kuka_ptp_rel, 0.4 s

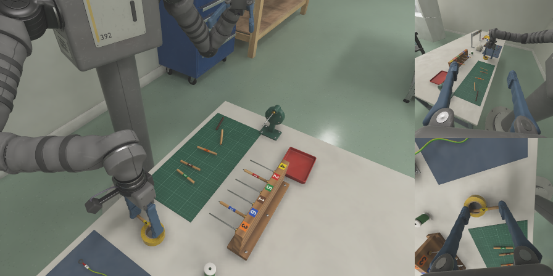R joints 57 41 -63 94 100 -112 -16, 565 -233 40, 8 2 -100, -98 -16 -8, 74. L joints -7 30 60 142 -100 116 -65, 301 297 338, 52 -81 -26, -85 -53 -5, 124. Camera 937 -356 697, -54 48 -70, 65 76 2

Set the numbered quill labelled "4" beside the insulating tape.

R: PTP_REL {A1 -0.15, A2 0.05, A3 0.00, A4 -0.18, A5 -0.27, A6 0.29, A7 -0.37}
R: GRIP(89.0)
